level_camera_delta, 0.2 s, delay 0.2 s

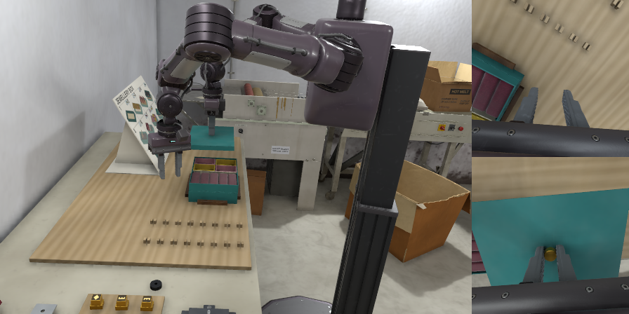R -59 427 1257, 2 100 -2, -2 2 100, 17. L -161 469 981, 1 100 0, -89 1 -45, 36. Base. Camera 592, 2 38 92, 100 -6 0

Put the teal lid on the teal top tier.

R517534426499499498484 L500500499 B500500500
